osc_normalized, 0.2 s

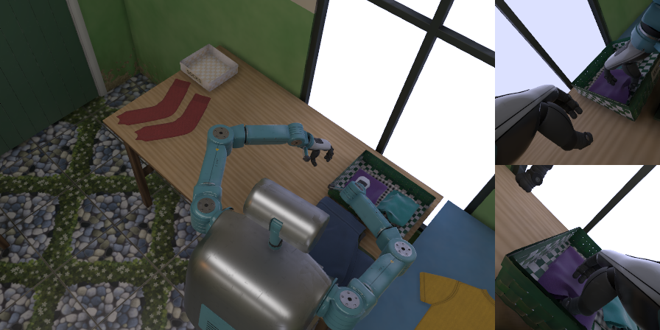R 659 -58 27, 14 -1 -99, 99 -6 14, 43, tips 15 18 125, 21 76 126, 4 76 125. L 651 122 108, 1 -16 -99, -88 46 -9, 40, tips 15 -19 124, 21 -74 125, 4 -75 125. Base. Camera -381 -228 1538, 48 33 -82, 60 -80 3

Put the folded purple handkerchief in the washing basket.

[0.001, 0.001, -0.030, 0.000, 0.000, 0.000, 0.11, 0.000, 0.000, 0.000, 0.000, 0.000, 0.000, 0.000, 0.000, 0.000, 0.000, 0.000, 0.000, 0.000, 0.000, 0.000, 0.17, 0.000, 0.000, 0.000, 0.000, 0.000, 0.000, 0.000, 0.000, 0.000, 0.000, 0.000, 0.000]
